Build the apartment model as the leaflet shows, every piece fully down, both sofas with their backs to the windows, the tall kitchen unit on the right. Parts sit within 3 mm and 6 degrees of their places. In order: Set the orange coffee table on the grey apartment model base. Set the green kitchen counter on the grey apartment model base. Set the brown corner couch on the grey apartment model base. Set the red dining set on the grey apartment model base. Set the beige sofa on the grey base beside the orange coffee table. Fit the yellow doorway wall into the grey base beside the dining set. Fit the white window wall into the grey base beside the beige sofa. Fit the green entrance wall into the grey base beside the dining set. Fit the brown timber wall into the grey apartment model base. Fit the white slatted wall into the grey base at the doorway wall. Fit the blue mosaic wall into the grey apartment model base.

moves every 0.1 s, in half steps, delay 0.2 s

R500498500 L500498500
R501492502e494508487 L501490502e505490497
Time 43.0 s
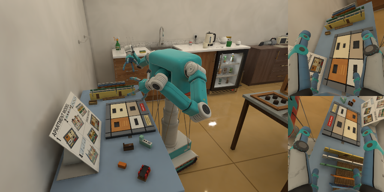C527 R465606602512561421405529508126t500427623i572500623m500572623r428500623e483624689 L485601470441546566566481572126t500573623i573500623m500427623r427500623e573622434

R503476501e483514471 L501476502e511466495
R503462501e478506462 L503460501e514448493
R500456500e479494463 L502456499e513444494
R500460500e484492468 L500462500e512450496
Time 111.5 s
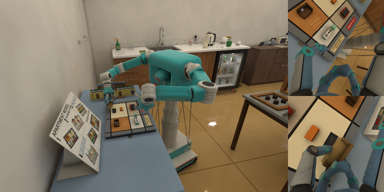C527 R433651511522583449402518487024t500481623i600500605m500518623r517500579e437613609 L496621445488576563484436575071t500602602i533500623m500517579r467500623e574587425

hold
hold
hold
R503508501499502498500
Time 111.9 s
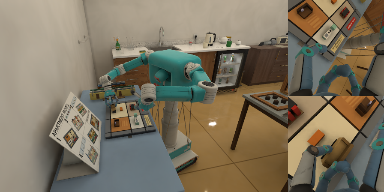C527 R436654510528583451404519477024t500481623i600500605m500518623r517500579e438614607 L496621445488576563484436575071t500602602i533500623m500517579r467500623e574587425

R506516499497504499500
R507516501
R503508501
R501506502
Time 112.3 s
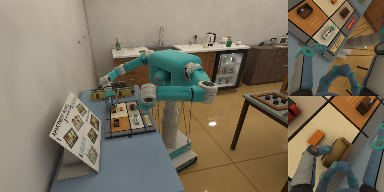C527 R436657509528582450404519479024t500481623i600500605m500518623r517500579e439616607 L496621445488576563484436575071t500602602i533500623m500517579r467500623e574587425

R501504502
R501502502
R501500502
R501500502
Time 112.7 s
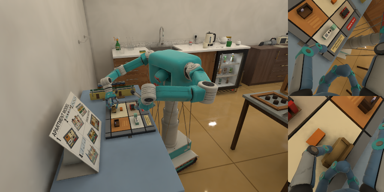C527 R436659510527582450404519479024t500481623i600500605m500518623r517500579e439616607 L496621445488576563484436575071t500602602i533500623m500517579r467500623e574587425

R499498503
R497498504500500504500
R499498503500500509500
R503500501503502514500
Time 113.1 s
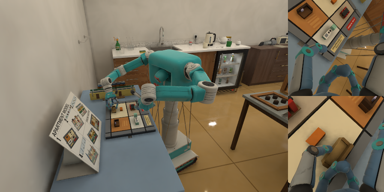C527 R436659510527582450404519479024t500481623i600500605m500518623r517500579e439617608 L496621445488576563484436575071t500602602i533500623m500517579r467500623e574587425

R504500500503502519500
R506502499504500521500
R506502499503500519500
R504502500502500513500
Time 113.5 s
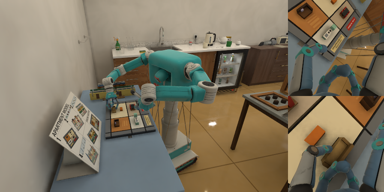C527 R436660510517585451402508480024t500481623i600500605m500518623r517500579e438615608 L496621445488576563484435575071t500602602i533500623m500517579r467500623e574587425

R504500500502500508500
hold
R503498501
hold
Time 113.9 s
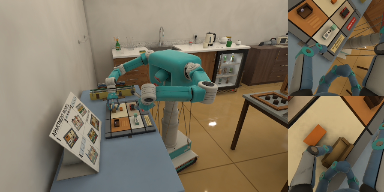C527 R437661510509587452402500480024t500481623i600500605m500518623r517500579e438614608 L496621445488576563484436575071t500602602i533500623m500517579r467500623e574587425

hold
Rt500489500m500506499
Rt500489499
Rt500490498m500506499
Rt500492499m500508501
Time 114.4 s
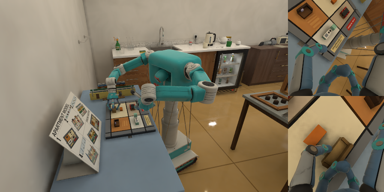C527 R437661510510587452402500480034t500474623i600500605m500521622r517500579e438614608 L496621445488576563484436575071t500602602i533500623m500517579r467500623e574587425

Rt500500501m500504501
Rt500503502
Rt500505501m500501501
hold
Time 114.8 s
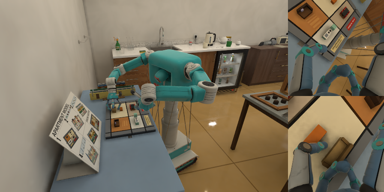C527 R437661510510587452402500480043t500470623i600500605m500526623r517500579e438614608 L496621445488576563484436575071t500602602i533500623m500517579r467500623e574587425

Rt500504500m500502502
Rt500502500
hold
hold
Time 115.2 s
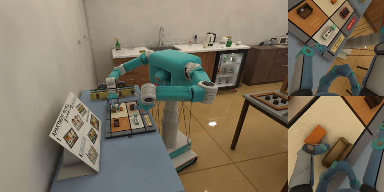C527 R437661510510587452402500480038t500474623i600500605m500526624r517500579e438614608 L496621445487576563484436575071t500602602i533500623m500517579r467500623e574587425

Rt500499500m500503500
R502492499m500503499e503498501 L501490502e498498501
R502482499m500504499e503484501 L501480502e498494501
R500468500m500501499e503466501 L503468501e498486501
R501460502m500499500e501454502 L503460501e497476504
R501450502m500498500e501448502 L501450502e497470504
